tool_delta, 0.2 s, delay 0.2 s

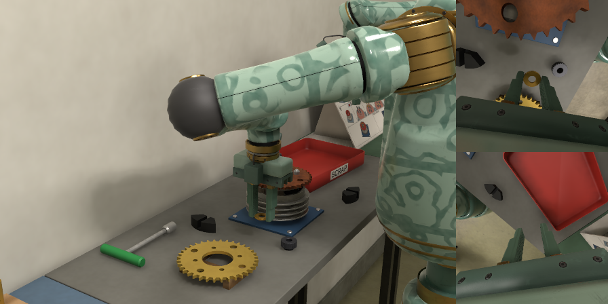R 313 344 1453, 1 100 0, -43 1 90, 30. L 70 493 1087, 0 100 0, 83 0 -56, 29. Base. Camera 1402, 0 32 95, 100 0 0

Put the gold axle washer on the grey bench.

R500500500 L489502549500500500496 B500500500
